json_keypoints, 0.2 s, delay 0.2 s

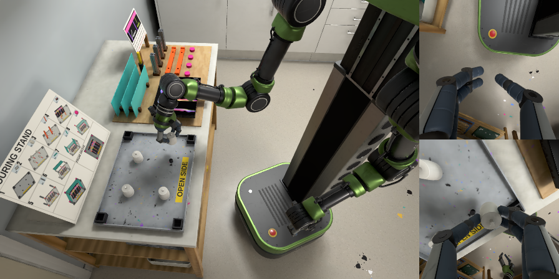R 531 -231 908, -5 -3 -100, -86 -51 6, 27, tips 0 -21 144, 12 23 146, -12 23 147. L 147 223 602, 5 0 -100, -100 0 -5, 20, tips 0 19 145, 12 -18 146, -12 -18 146. Base. Camera 597 399 1748, -20 -54 -82, -93 37 -2
{"right": {"points": [536.6, -227.5, 1027.8, 550.9, -219.5, 906.7, 510.9, -243.4, 909.3], "thumb": [0.0, -21.1, 144.0], "index": [11.5, 22.5, 146.5], "middle": [-11.5, 22.8, 146.6]}, "left": {"points": [141.5, 223.2, 722.1, 127.0, 223.3, 601.3, 166.8, 223.3, 603.1], "thumb": [0.0, 19.1, 145.3], "index": [11.5, -17.8, 146.5], "middle": [-11.5, -17.8, 146.5]}, "base": [0.0, 0.0, 0.000]}

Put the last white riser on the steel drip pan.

{"right": {"points": [566.4, -177.1, 998.9, 575.1, -172.2, 878.2, 548.2, -189.7, 879.9], "thumb": [0.0, 9.0, 129.5], "index": [11.5, -5.8, 134.1], "middle": [-11.5, -6.1, 133.8]}, "left": {"points": [141.4, 223.1, 722.2, 126.9, 223.2, 601.4, 166.7, 223.2, 603.2], "thumb": [0.0, 19.6, 146.1], "index": [11.5, -17.6, 147.0], "middle": [-11.5, -17.6, 147.0]}, "base": [0.1, 0.0, 0.000]}
